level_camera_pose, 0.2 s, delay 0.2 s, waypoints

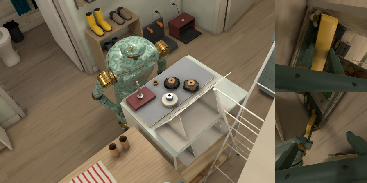R -234 1846 1212, 80 60 -6, -60 79 -8, 110. L 85 1958 1275, 51 74 -45, 57 -68 -47, 29. Base. Camera 2113, -12 76 64, 99 15 0
R441962553580560494440579492110 L521990569551574455557432453029 B500500500

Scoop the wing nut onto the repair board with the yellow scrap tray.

R441961553579560493439579492110 L520990570551574456557433453019 B500499500
